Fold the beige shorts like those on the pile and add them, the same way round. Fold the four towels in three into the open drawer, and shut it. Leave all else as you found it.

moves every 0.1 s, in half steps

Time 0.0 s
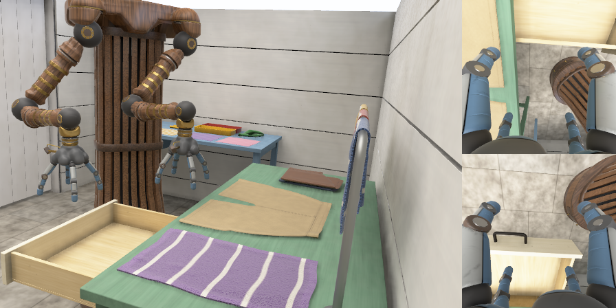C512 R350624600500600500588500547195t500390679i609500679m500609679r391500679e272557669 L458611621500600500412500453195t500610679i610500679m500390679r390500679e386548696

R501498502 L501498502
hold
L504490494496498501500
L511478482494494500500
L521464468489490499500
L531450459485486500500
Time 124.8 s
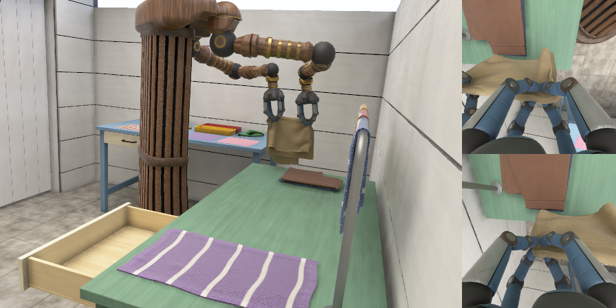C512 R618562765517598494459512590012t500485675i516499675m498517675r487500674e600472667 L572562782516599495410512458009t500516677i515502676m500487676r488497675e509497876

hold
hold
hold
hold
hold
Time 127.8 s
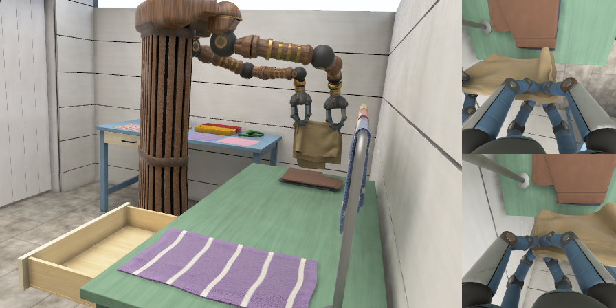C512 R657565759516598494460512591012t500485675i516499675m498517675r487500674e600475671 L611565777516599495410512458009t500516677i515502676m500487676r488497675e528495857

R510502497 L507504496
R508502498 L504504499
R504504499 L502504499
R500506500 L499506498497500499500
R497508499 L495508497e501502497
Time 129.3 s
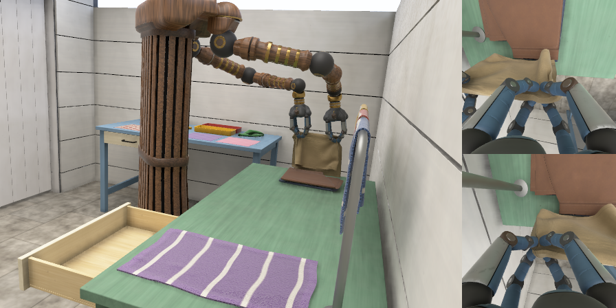C512 R656581748517598496460511591012t500485675i516499675m498517675r487500674e598483662 L610581766517598496410514458009t500516677i515502676m500487676r488497675e531503849

R488520476503500497500 L486520477504500499500e508508479
R488520476503500497500 L486520477504500499500e508510479
R488518475504500499500 L488518476503500497500e510510478
R488516475504498499500 L488518475503500497500
R489516472506500498500 L488516475504500499500
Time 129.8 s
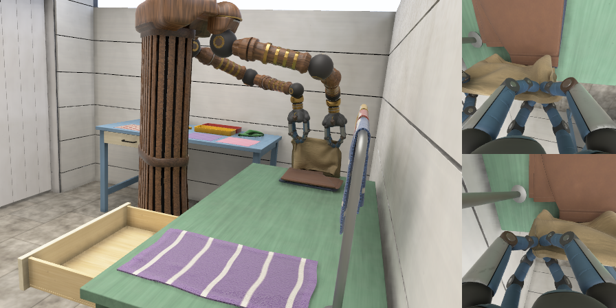C512 R653587742519598499459508591012t500485675i516499675m498517675r487500674e595487653 L607587759518598500410517459009t500516677i515502676m500487676r488497675e533505844

R488514475506500498500 L485514473504500499500
R487512473506500498500 L485512473506500498500
R487512473506500498500 L485512473505500496500
R487512473506500498500 L485512473505500496500
R486510471505500496500 L484510471506500498500r514503491
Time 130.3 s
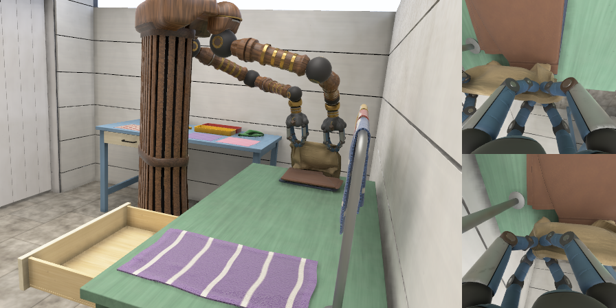C512 R651591735520598504460504592012t500485675i516499675m498517675r487500674e591490643 L605591752520598504411520459009t500516677i515502676m500487676r488497675e535507837

R486508469505500496500 L486508469506500498500
R486508471506500498500e484506469 L486508469506500498500e514498466
R486508469506500498500 L484508469508500498500
R486506471506500498500 L485506473505500496500
R488504483 L488504483
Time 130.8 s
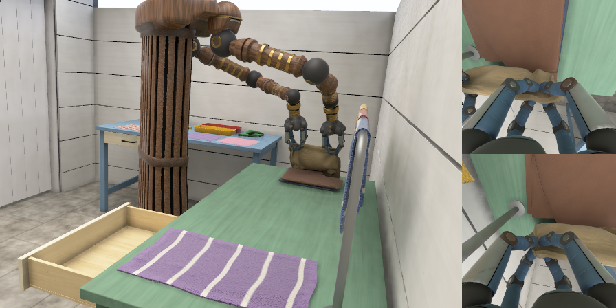C512 R648594726523597510460500592012t500485675i516499675m498517675r487500674e585492632 L602594744522597510411524460009t500516677i515502676m500487676r488497675e538507828

hold
L497496503500500500500
R499496503
hold
hold
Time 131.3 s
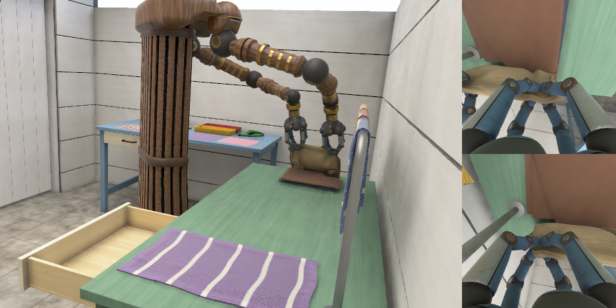C512 R647594726522597510460500592012t500485675i516499675m498517675r487500674e585492631 L601594743522597510411524461009t500516677i515502676m500487676r488497675e538508828

hold
hold
hold
R495504491504500499500 L493504492504500499500
R490512482507500496500 L489512480508500498500
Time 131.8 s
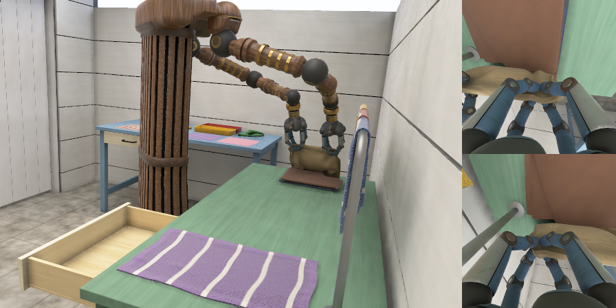C512 R647595725523597511460499592012t500485675i516499675m498517675r487500674e584493630 L601595742523597511411525461009t500516677i515502676m500487676r488497675e539508827

R488516475509500495500 L488516475509500495500
R488514475510500497500 L488514475511500494500
R488514476510498497500 L487514479510500497500
R489514478510498497500 L487514479510502497500
R489514478509500495500 L487514479509500495500e509500457
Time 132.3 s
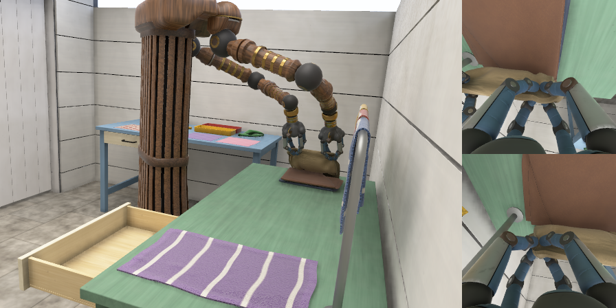C512 R645600718526594520459492591012t500485675i516499675m498517675r487501674e576498620 L598600736526594520412532464009t500516677i515502676m500487676r488497675e541509817

R489514478509500495500 L488514476509500495500
R489516478510500497500 L488516476510500497500
R488516476510500497500 L488516476510500497500
R488514476509500495500 L489514478509500495500
R489514478509500495500 L486514477507500496500
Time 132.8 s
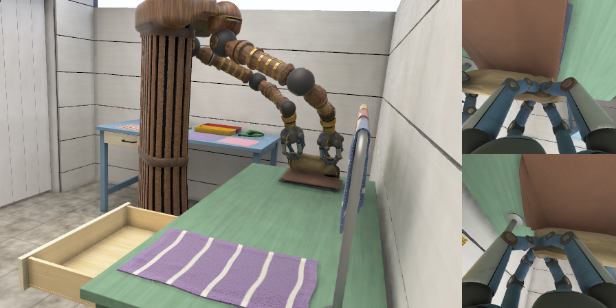C512 R642604712530591528459486590012t500485675i516499675m498517675r487501674e567503612 L596604729529591528414538467009t500516677i515502676m500487676r488497675e542510805

R489514478510500497500 L486514477508500498500
R488516476510500497500 L487516479510500497500
R490516476510500497500 L489516478509500495500
R491514478510500497500 L488514476509502495500
R489514478509500495500 L489514478510500497500e498502448
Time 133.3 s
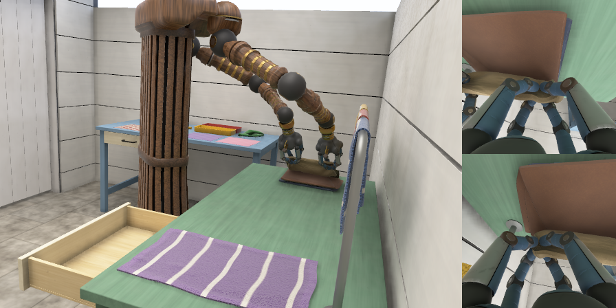C512 R640609706532588536458479588012t500485675i516499675m498517675r487501674e558508605 L594609723532588536415543470009t500516677i515502676m500487676r488497675e542513794

R489516478509500495500 L487516479510500497500e497502446
R488516476510500497500 L488514476509500495500
R488514476510500497500 L488514476509500495500
R489514478510500497500 L486516477510500497500
R489516478509500495500 L487516479510502497500
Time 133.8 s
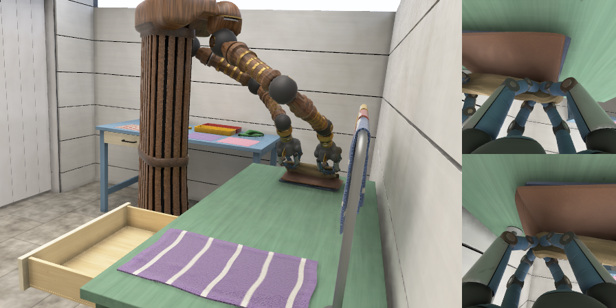C512 R638614700535583544458472586012t500485675i516499675m498517675r487501674e549512600 L592614717534583544416548474009t500516677i515502676m499487676r488497675e540515780

R489516478509500495500 L489516478509502495500
R489516478510500497500 L488514476509500495500
R491514478510500497500 L488514476509500495500
R488514476510500497500 L488516476509500495500
R488516476509500495500 L486516477510500497500
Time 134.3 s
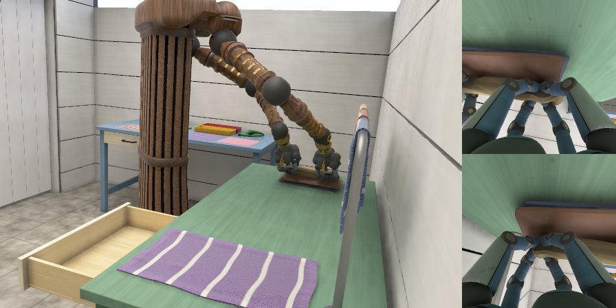C512 R636618694538577551457466583012t500485675i516499675m498517675r487501674e542513597 L590619711537577551418553479009t500516676i514502676m499487676r488497675e536518767

R489516480507500496500 L487514479508500498500
R493508490506500498500 L492508488
R497500497
hold
hold
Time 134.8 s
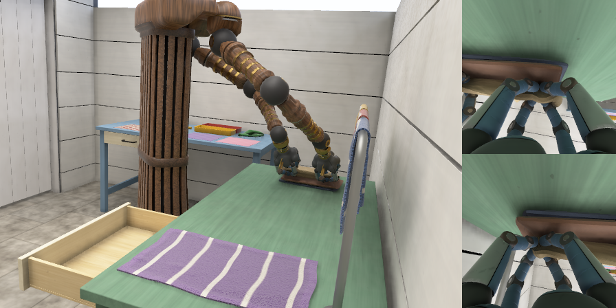C512 R635620692539575554456464582012t500485675i516499675m498517676r487501674e540513595 L589620709538576553419555480009t500516676i515502676m499487676r488497675e533519761

hold
hold
R493496492 L493496492
R491494486 L491494486i485498491m501514491r513503492
R493492490 L491494490t500492496i487498493m501512493r511503494
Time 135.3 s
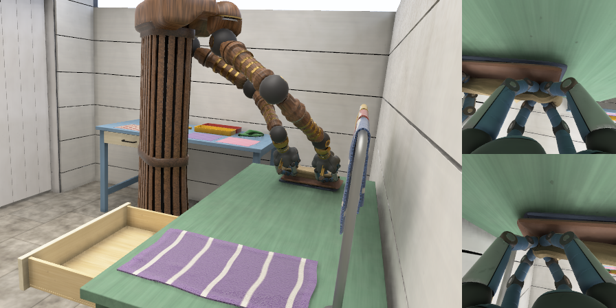C512 R634620690539575553456464582012t500485675i516499675m498517676r487501674e540512594 L588620708538576553418554480009t500516676i515502676m499487676r488497675e532519759

R496494499t500507496i487501492m502486492r511499494 Li488498493m501511493r510503494
R498494507t500506497i489501494m502488494r510499495 L497496503t500495498i492498496m501507496r506504497
Rt500505497i490501494m502489494r509499496 L499494504t500502500i501498500m501498500r497504501
R500494506t500502499i494501497m502492496r505499498 L499494504t500507502i507498503m501491503r490504504
Rt500495502i502501501m502501500r495499502 L497494505t500506502i507498503r490504504
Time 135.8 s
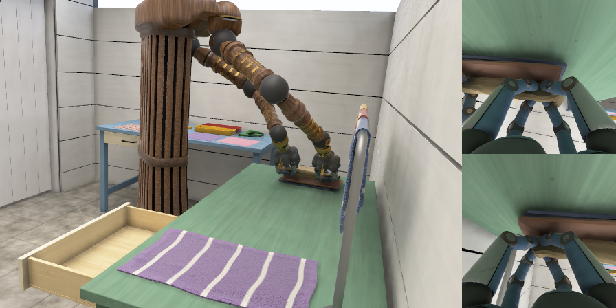C512 R635619691539575554456464582013t500485676i516498675m498518676r487500675e540512594 L588619708538576553418554480018t500520678i518501678m500482677r483499677e533519760

R497496505t500490503i509502503m502507503r489499504 L497496505t500508501i511498502m501488502r486503503
R497494505t500491503i509502503m502507503r488500504 L499496504t500503501i506499501m500494501
Rt500490502i512502503m502510503r487500503 L499496504t500505500i507500500m500494500r488501501
R496496506t500496501m500505501r494500501 L499494504t500502500i502500500m500498500
R496496506t500495500i508501501m500506500r494500500e512496505 L499494504t500505500i504500500m500495500r494500500
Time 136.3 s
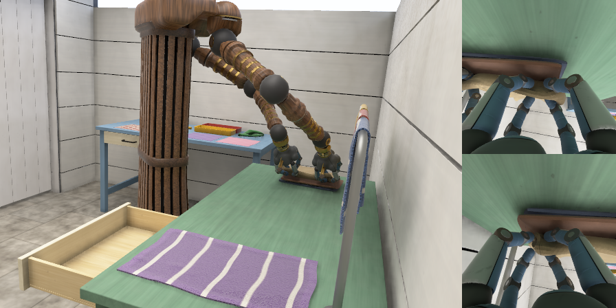C512 R635618691539575554456464582035t500472679i529500679m500528679r472500679e540512594 L588618708538576553418554480034t500527679i527500679m500473679r468501679e533519761

R497494505t500498500i504501500m500502500r498500500 L499496504t500503500i502500500m500497500r500499500
R497494505t500495500i506501500m500505500r495500500 L497496505t500505500i505500500m500495500r499499499e501494491
R497494505t500498500i501500500m500503500r497500500 L497496505t500502500i503500500m500497500r501499500
R497496505t500495500i504500500m500505500r495500500 L499494503t500505500i506500500m500495500r497500500
R497496505t500498500i501500500m500503500r497500500 L497496503t500502500i503500500m500497500r498500500
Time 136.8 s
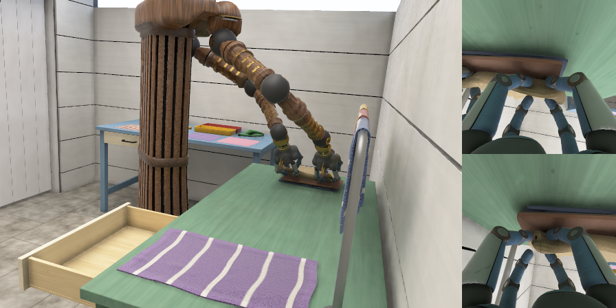C512 R635618692539575554456464582044t500468679i534500679m500532679r468500679e541511595 L589618709538576553419555480044t500532679i532500679m500468679r468500679e534517762

R497494505t500494500i504500500m500505500r495500500 L499496504t500506500i506500500m500494500r495500500
R497494505t500498500i502500500m500502500r498500500 L499496504t500502500i502500500m500498500r498500500
R497496505t500494500i507500500m500506500r494500501 Lt500506500i506500500m500494500r494500500
R497496505t500498500i504500499m500503500r497500500 L497494503t500502500i502500500m500498500r497500500
R497494505t500494500i509500499m500506500r494500500 L497494505t500506500i506500500m500494500r493500500
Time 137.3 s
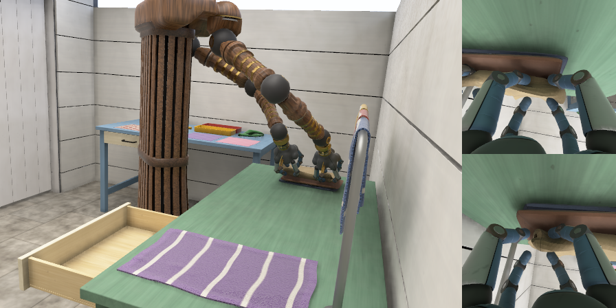C512 R635617693539575554456464582057t500461679i540500679m500538679r462500679e541511595 L589617710538576553418555480057t500539679i538500679m500462679r462500679e535517763

R497494505t500498500i503500500m500502500r498500500 Lt500502500i503500500m500498500r497500500
R499494504t500494500i505500500m500506500r494500500 L499496504t500506500i506500500m500494500r494500500
hold
R494494496t500497500 L494494496
R489494487 L491494486
